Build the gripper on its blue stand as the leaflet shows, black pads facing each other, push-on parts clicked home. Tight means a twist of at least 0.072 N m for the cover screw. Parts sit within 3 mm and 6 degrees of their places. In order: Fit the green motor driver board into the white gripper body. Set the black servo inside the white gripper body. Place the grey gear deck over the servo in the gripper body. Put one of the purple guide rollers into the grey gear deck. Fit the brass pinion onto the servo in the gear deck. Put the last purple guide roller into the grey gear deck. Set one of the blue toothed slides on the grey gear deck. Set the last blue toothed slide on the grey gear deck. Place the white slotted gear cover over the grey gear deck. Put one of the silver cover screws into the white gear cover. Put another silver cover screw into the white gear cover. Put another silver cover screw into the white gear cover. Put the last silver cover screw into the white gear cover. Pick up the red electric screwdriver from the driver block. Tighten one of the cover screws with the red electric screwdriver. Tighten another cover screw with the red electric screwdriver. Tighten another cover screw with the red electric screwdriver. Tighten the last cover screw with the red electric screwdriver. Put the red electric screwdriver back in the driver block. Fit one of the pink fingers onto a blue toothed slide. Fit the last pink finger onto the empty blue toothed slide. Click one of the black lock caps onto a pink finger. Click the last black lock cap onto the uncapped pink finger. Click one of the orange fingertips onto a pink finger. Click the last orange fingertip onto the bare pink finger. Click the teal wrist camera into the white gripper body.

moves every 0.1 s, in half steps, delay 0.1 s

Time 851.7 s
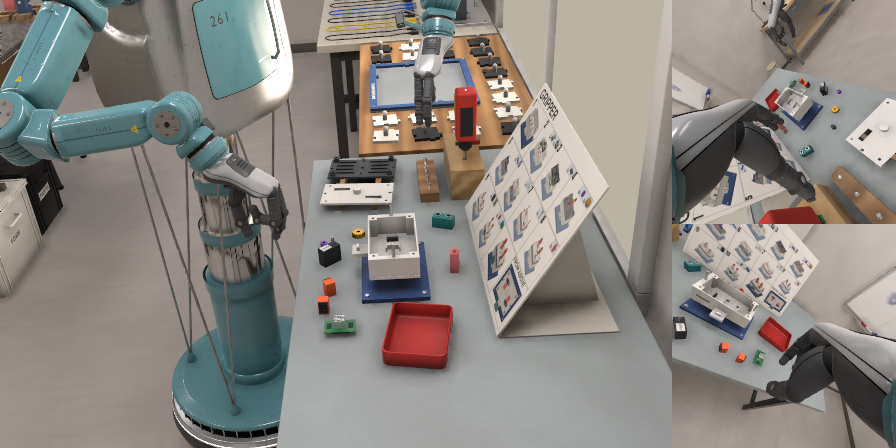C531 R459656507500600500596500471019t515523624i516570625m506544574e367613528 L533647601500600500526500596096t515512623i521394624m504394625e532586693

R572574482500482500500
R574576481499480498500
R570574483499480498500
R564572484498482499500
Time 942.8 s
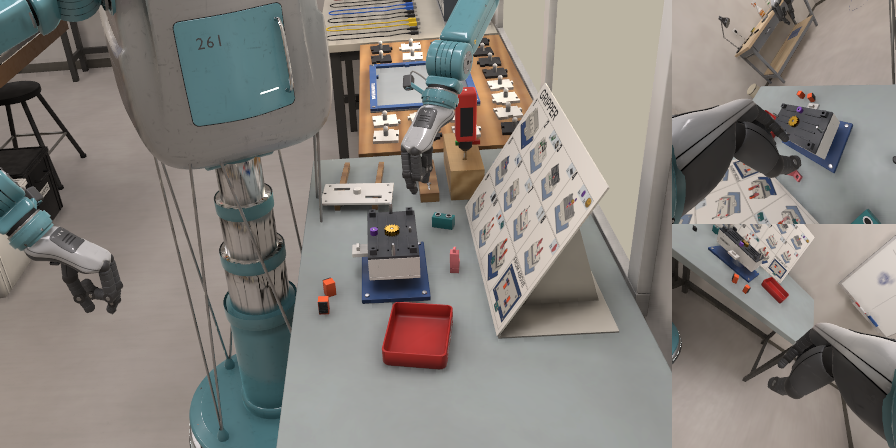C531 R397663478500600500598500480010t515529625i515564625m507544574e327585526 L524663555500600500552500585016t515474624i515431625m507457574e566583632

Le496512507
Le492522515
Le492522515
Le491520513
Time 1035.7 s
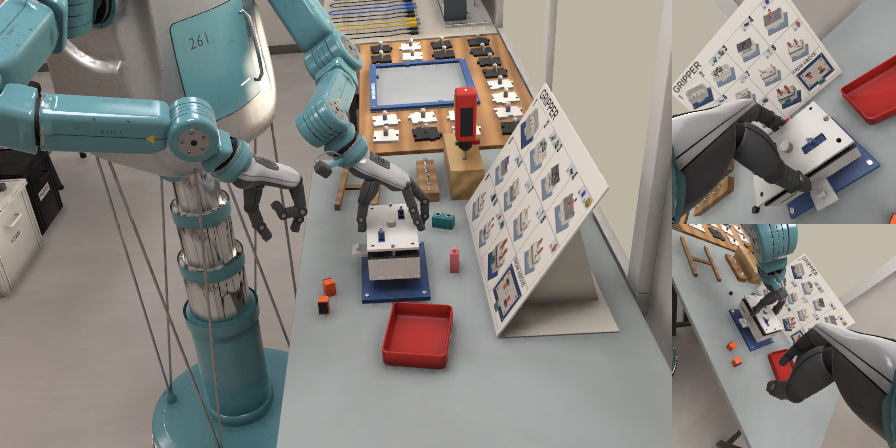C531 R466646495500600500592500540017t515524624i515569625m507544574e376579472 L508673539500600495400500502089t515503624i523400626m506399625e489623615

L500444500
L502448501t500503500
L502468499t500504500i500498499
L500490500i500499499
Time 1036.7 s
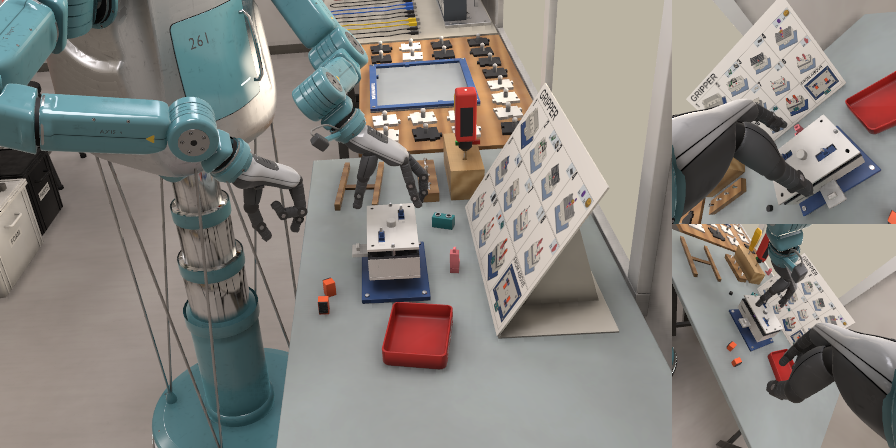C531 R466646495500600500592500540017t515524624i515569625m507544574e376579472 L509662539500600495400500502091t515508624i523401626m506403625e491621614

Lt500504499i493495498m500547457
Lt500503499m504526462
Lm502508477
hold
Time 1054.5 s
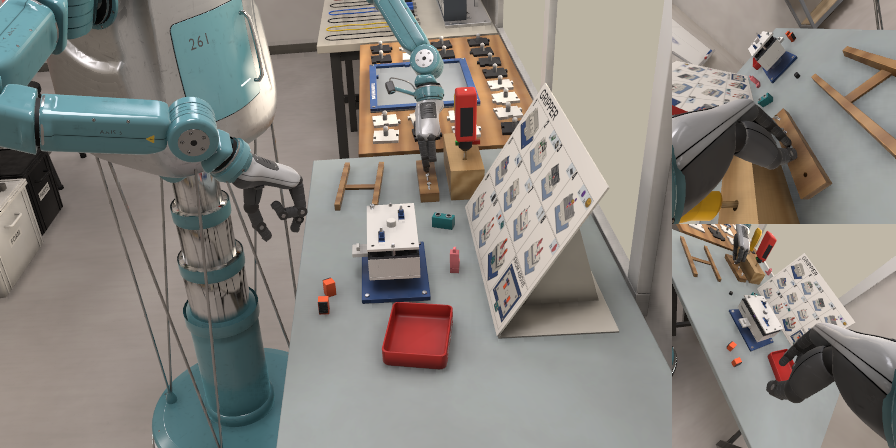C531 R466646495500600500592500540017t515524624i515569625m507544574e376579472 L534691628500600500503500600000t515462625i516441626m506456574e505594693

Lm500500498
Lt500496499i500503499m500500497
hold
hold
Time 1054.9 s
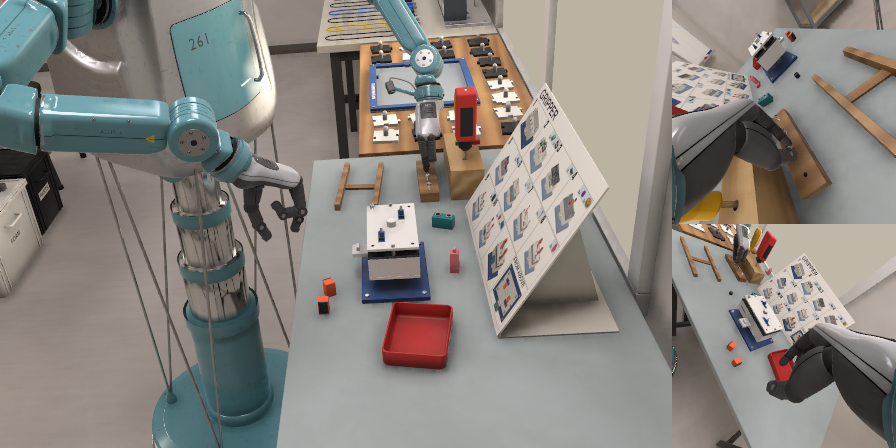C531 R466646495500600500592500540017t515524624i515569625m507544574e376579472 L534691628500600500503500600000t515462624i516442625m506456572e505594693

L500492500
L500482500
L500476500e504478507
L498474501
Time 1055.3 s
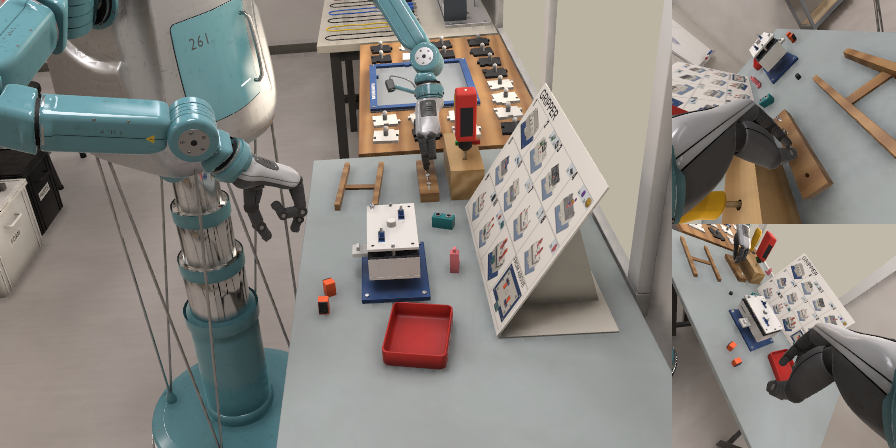C531 R466646495500600500592500540017t515524624i515569625m507544574e376579472 L534688628500600500503500600000t515462624i516441625m506456571e505592694

L499468496
L495464491
L489460470
L480458448
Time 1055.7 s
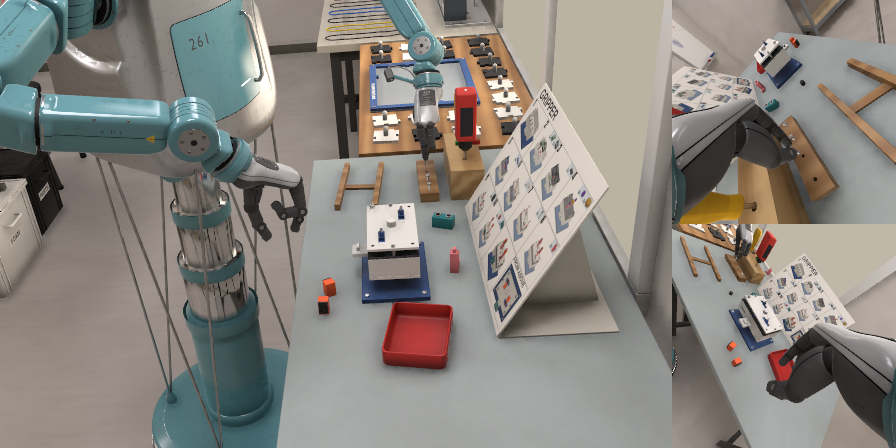C531 R466646495500600500592500540017t515524624i515569625m507544574e376579472 L533681627500600500503500600000t515462624i516441625m506456571e506587696

L471458425
L467458412
L464460404500500500500
L463464400
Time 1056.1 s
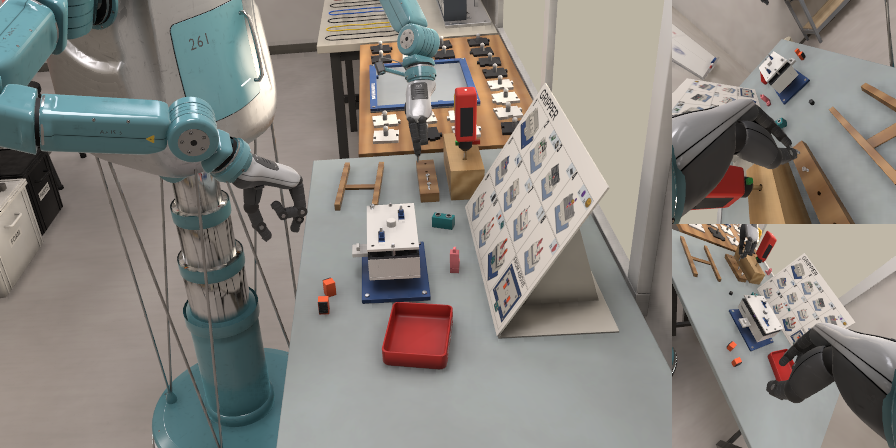C531 R466646495500600500592500539017t515524624i515569625m507544574e376579472 L526672610500600500503500600000t515462624i516441625m506456571e510587691

L464468398500500500500
L466470397e531518436
L466472397e530520428
L468472397e526522423
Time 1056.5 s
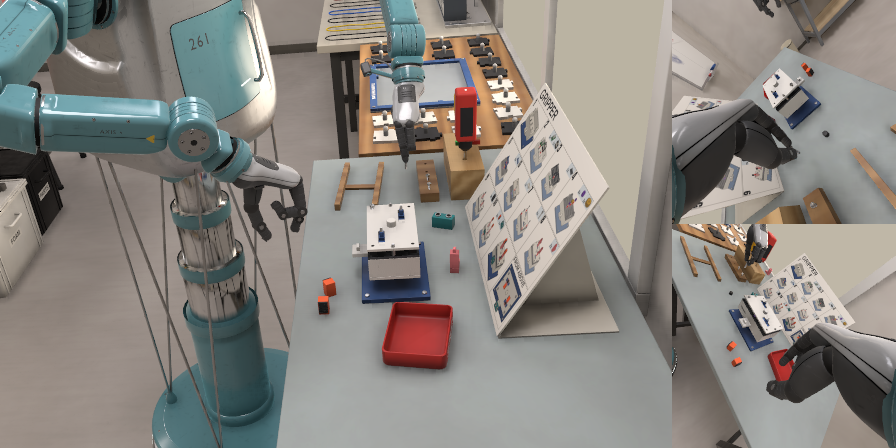C531 R466646495500600500592500539017t515524624i515569625m507544574e376579472 L518665589500600500504500600000t515462624i516441625m506456571e516591677

L468476397e522526416
L470478396e518522409
L470482394
L471482394
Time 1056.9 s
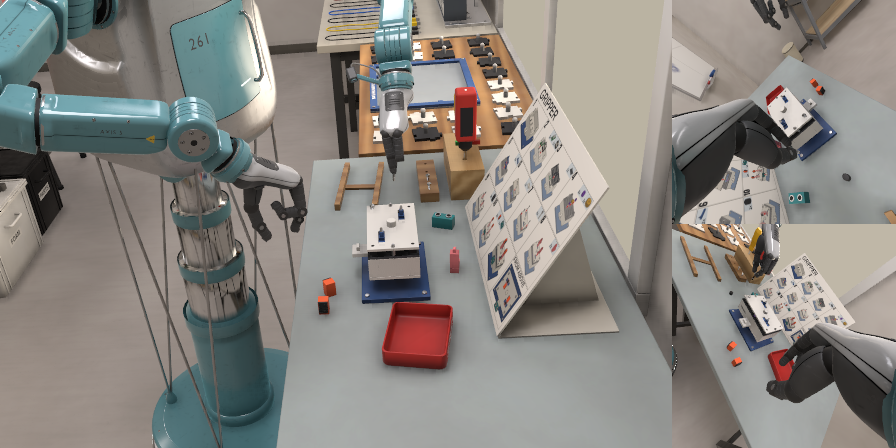C531 R466646495500600500592500540017t515524624i515569625m507544574e376579472 L511661567500600501504499600000t515462624i516441625m506456571e520596657

L473484393
L473488393
L474492395
L478496400
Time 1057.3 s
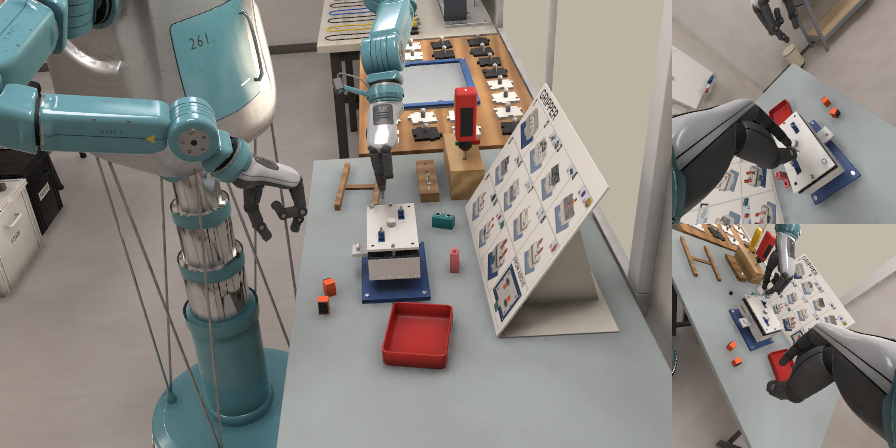C531 R466646495500600500592500539017t515524624i515569625m507544574e376579472 L505658544500600501504499600000t515462624i516441625m506456571e518599635

L482502414
L486510427t501497500m500500499e476500430
L490520449
L495530470
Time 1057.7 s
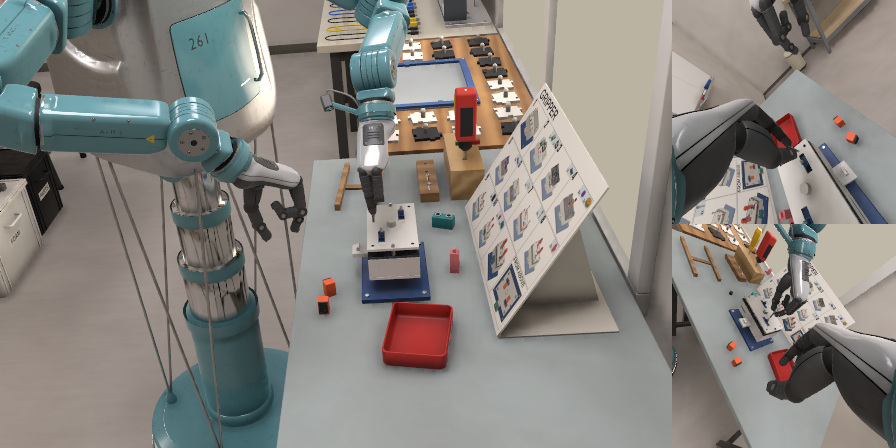C531 R466646495500600500592500539017t515524624i515569625m507544574e376579472 L501659526500600501504499600000t515462625i516441625m506456571e513599619

L498534488
L499532496
L500520500
hold
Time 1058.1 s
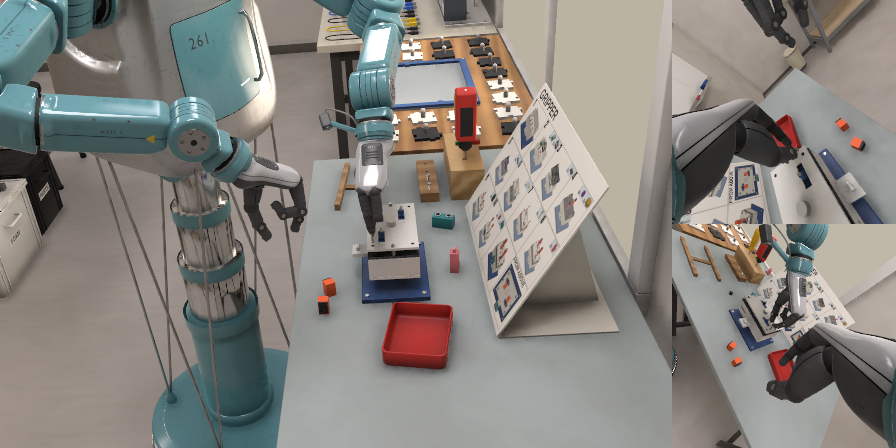C531 R466646495500600500592500540017t515524624i515569625m507544574e376579472 L500666523500600500504500600000t516461625i516441625m506456571e510602617

hold
hold
L499500498512500498500
L501500496524500497500t499499499i500502500
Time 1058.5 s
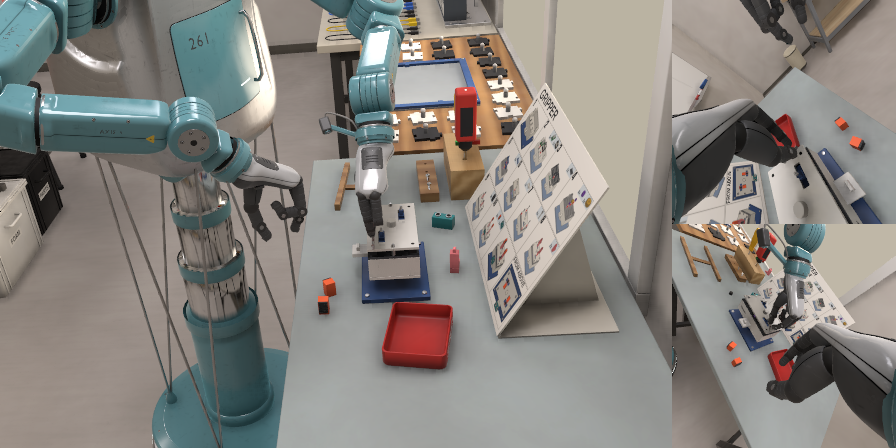C531 R466646495500600500592500540017t515524624i515569625m507544574e376579472 L500666524500600501504499600000t516459624i516443625m507456570e510602616

L500500494529500497500t499498500i500499501m500500504
L498500494527502498500t499498500i500502501
L497498497518500499500i501503500
Li501506500
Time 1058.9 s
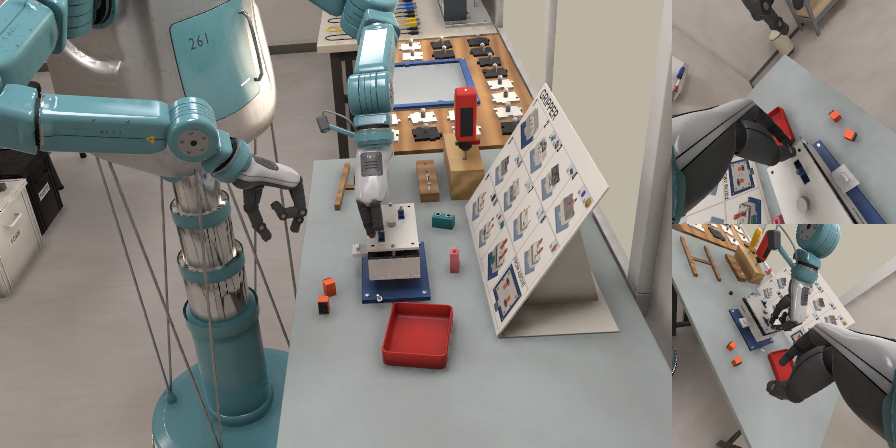C531 R466646495500600500592500539017t515524624i515569625m507544574e376579472 L500666523502598520504480598000t515458624i516444626m507456574e506598606

Lt500498499i500503499
Lt500497499i500503499m500500498
Lt500496499i500504498m500500497
hold
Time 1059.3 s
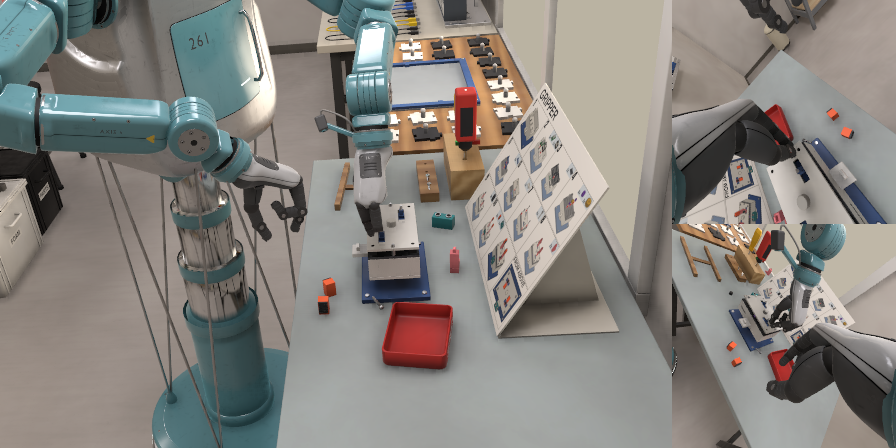C531 R466646495500600500592500540017t515524624i515569625m507544574e376579472 L500666523503598522503478598000t515459625i517448626m507456573e506598606

Lt500496500i500501500m500500499
Lt500497499m500500501
Lm500500502
Lt501496498m500500501
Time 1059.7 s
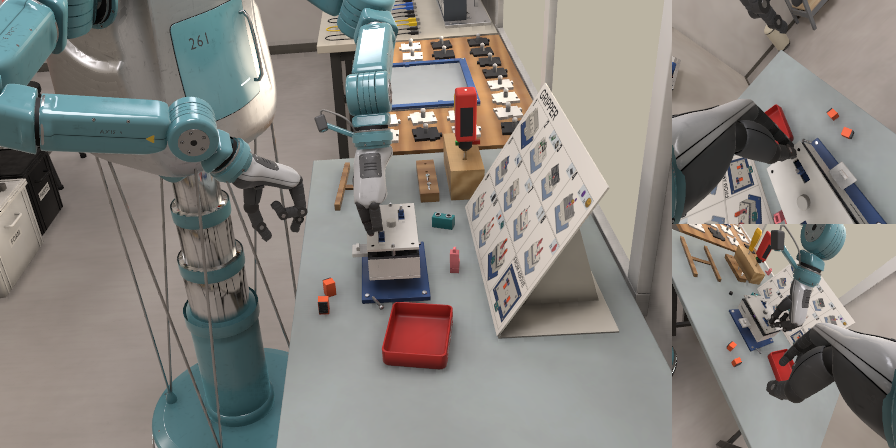C531 R466646495500600500592500540017t515524624i515569625m507544574e376579472 L500666523503598522503478598000t515459625i516447626m507456572e506598606

Li501503499
Lm500500499
hold
L500496500m500500498
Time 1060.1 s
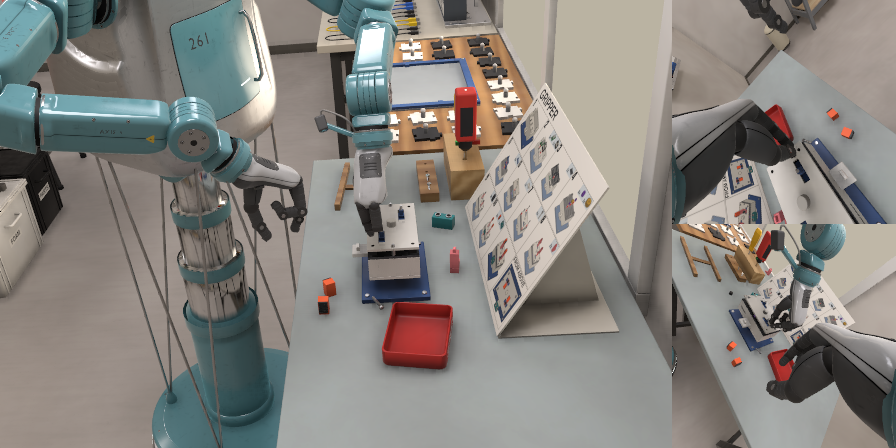C531 R466646495500600500592500540017t515524624i515569625m507544574e376579472 L500666523503598522503478598000t515459624i517447626m507456572e506598606

L500480500
L500468500
L500478500
hold
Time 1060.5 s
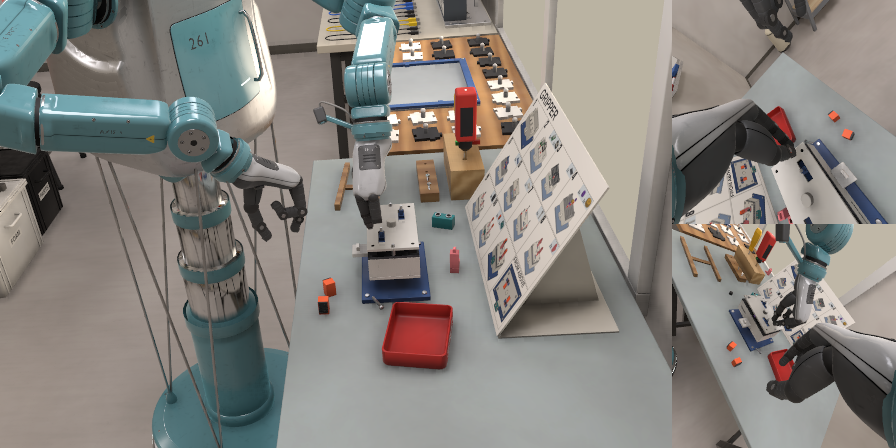C531 R466646495501600500592500540017t515524624i515569625m507544574e376579472 L500661523503598522503478598000t515459624i517447626m507456571e507596607

hold
Lt500497499i500503499
Lt500504501i499493502
Lt500520503i499480503m500500501
Lt498539502i498460501m500500502
Lt500546498i499460497m500500503
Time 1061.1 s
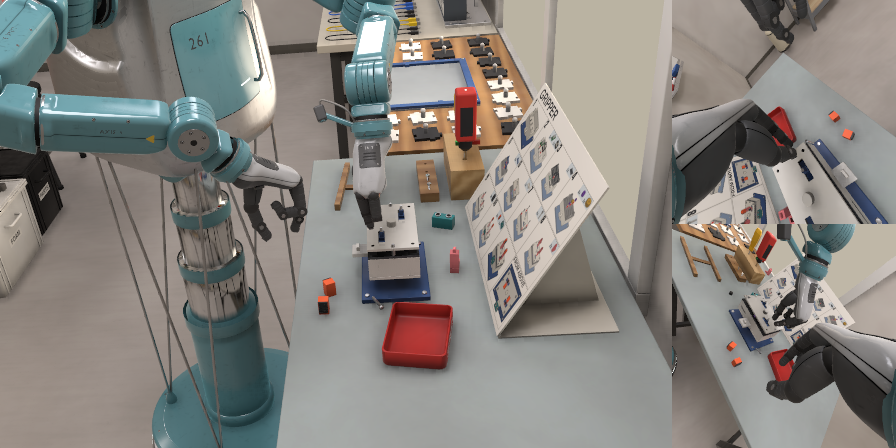C531 R466646495500600500592500540017t515524624i515569625m507544574e376579472 L500661523503598522503478598010t515470627i516434628m507456571e507596607

Li500473496
Lt501520496i500483496
hold
hold
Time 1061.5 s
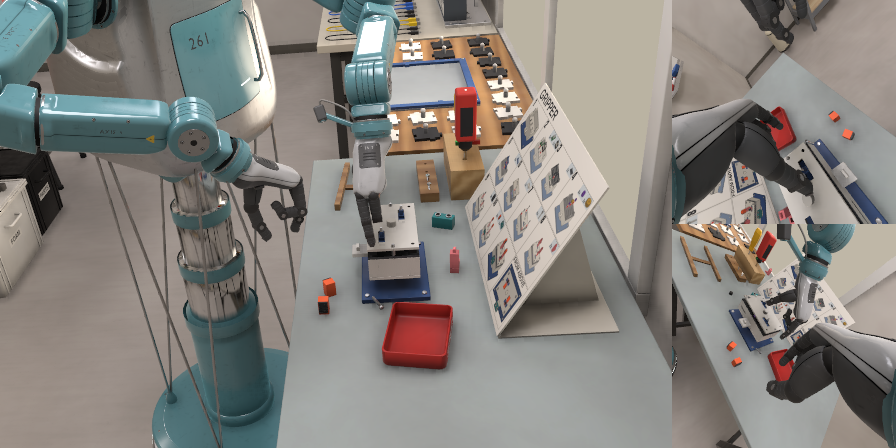C531 R466646495500600500592500540017t515524624i515569625m507544574e376579472 L500661523503598522503478598069t515511624i515397624m507456574e507596607

hold
hold
B501495504
B504486510
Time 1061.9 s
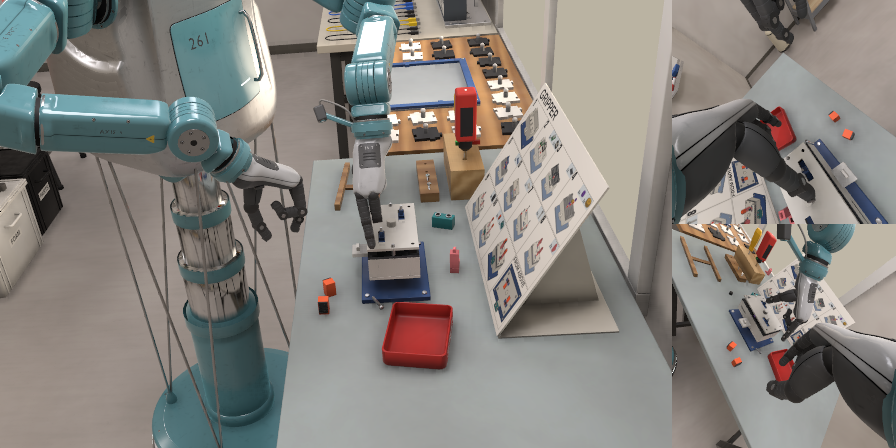C531 R466646495500600500592500540017t515524624i515569625m507544574e376579472 L500661523503598522503478598073t515513623i515394624m507456574e507596607

L499500498 B507476518
B509468524
B511460530
B514453535
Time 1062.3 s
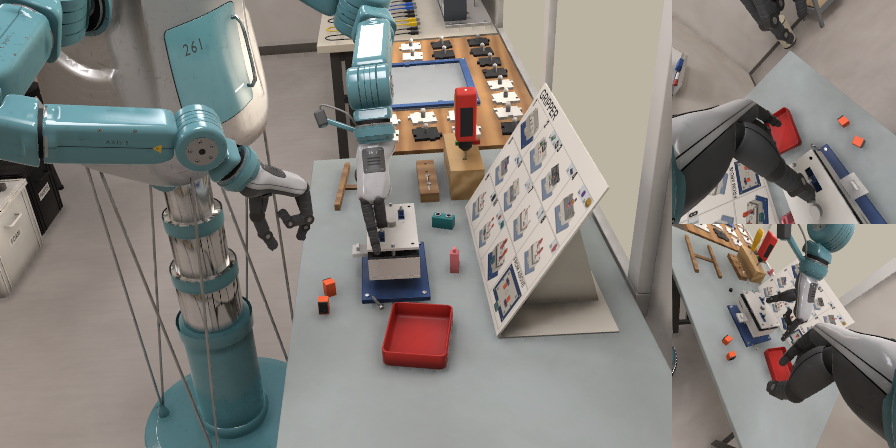C531 R470646486500600500589500546017t515524624i515569625m507544574e382579456 L502661516501598522496478598073t515513623i515394624m507456574e502596600

B516447539
B517443543
B519439546
B520436548
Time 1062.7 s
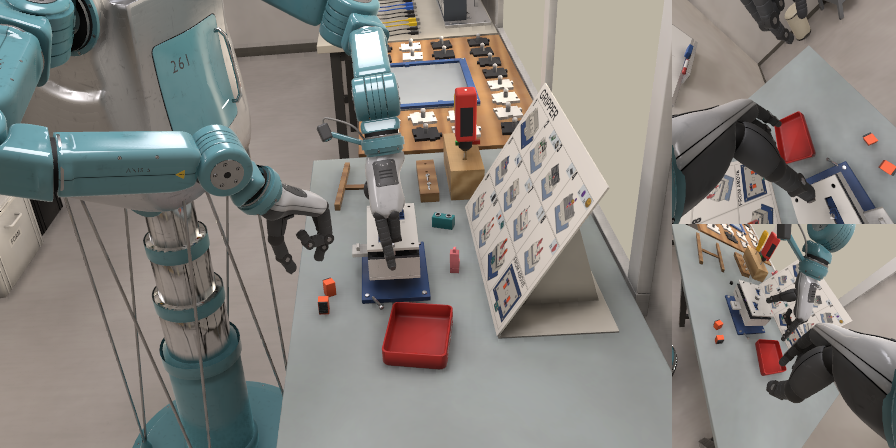C531 R478646469500600500582500557017t515524624i515569625m507544574e395579428 L506661503498598522483478596073t515513623i515394624m507456574e496596586

B520435549
B520436549
B519438547
B518440545
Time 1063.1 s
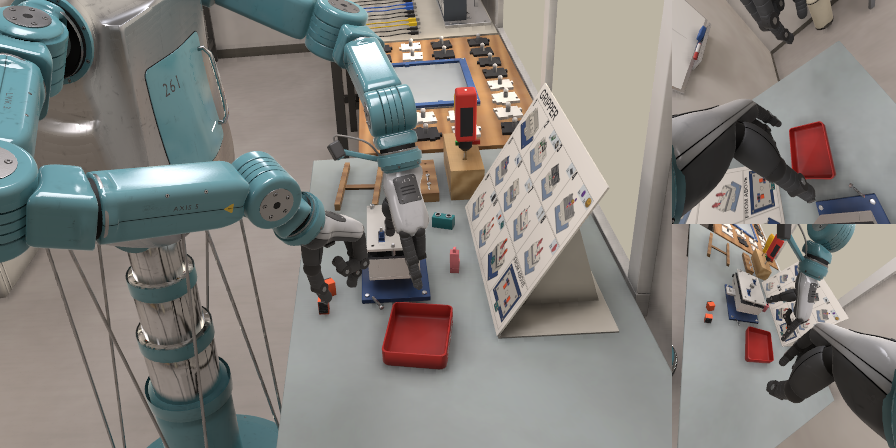C531 R491646451500600500572500569017t515524624i515569625m507544574e415579398 L513661489495598521469478593073t515513623i515394624m507456574e491596570

B517444542
B515449539
B513455534
B511463528
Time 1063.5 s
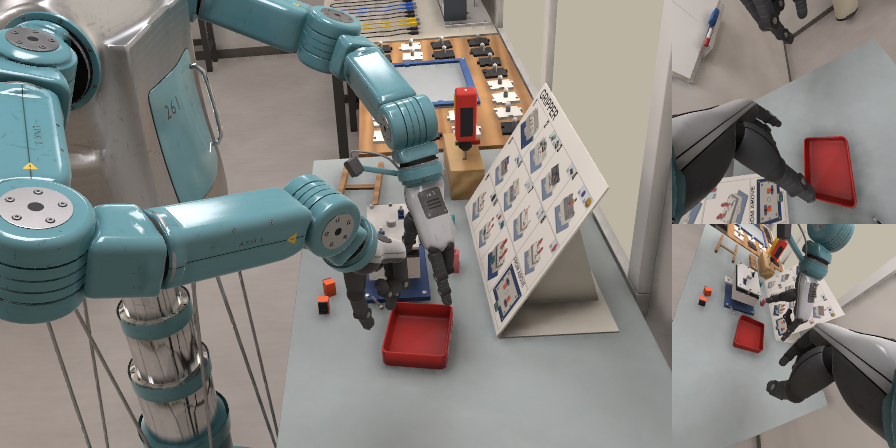C531 R503646438500600500564500577017t515524624i515569625m507544574e433579377 L520661479492598521458478588073t515513623i515394624m507456574e488596557

B509471522
B506479516
B503488509
hold
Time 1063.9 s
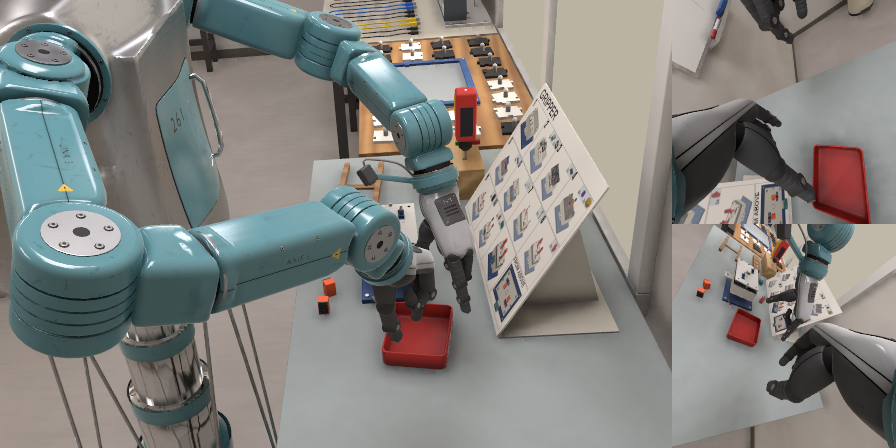C531 R508647433500600500559500580017t515524624i515569625m507544574e442579369 L524661475491598520454478586073t515513623i515394624m507456574e488596551

hold
hold
hold
hold
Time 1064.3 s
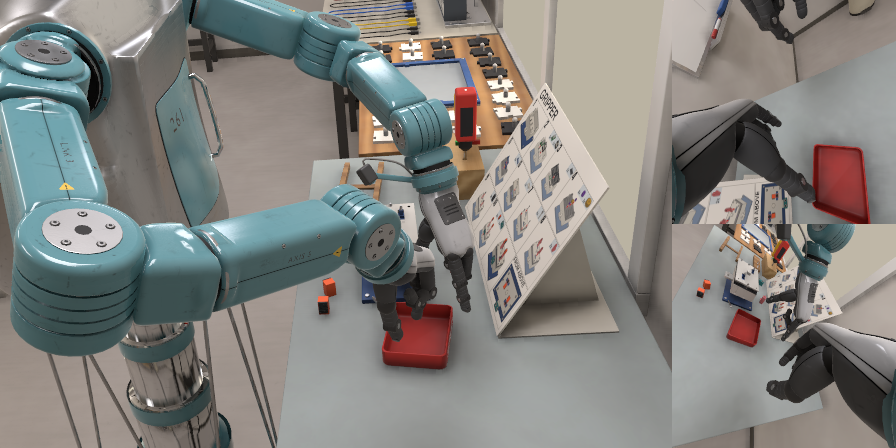C531 R508646434500600500560500580017t515524624i515569625m507544574e442579369 L524661475491598520454478586073t515513623i515394624m507456574e488596551

L496506507501494498500t500491502i500504502
L489512518500486494500t500485502i500510502
L484518528501478491500t500485499i500511501
L481520533501472489500t500489496i500510500
